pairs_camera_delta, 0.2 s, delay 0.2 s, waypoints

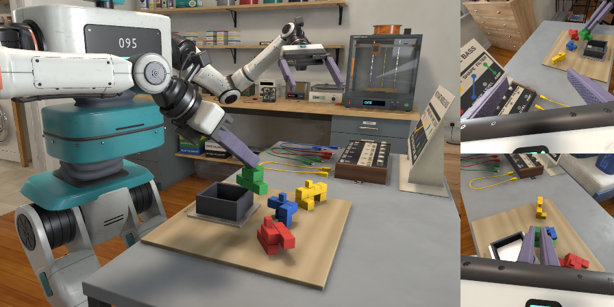R 37 10 707, 65 52 56, 53 23 -82, 11. L 244 -197 1027, 15 75 -64, -99 9 -13, 128. Base. Camera 336, 1 -96 -27

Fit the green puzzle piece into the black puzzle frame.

R: position x=-22 y=-1 z=+4 rotation rx=+0.1 ry=-9.2 rz=-2.5 grip=-10 | L: position x=+0 y=+0 z=+0 rotation rx=+0.1 ry=+0.0 rz=+0.0 | base forward=-1 left=+0 turn_left=+0.0
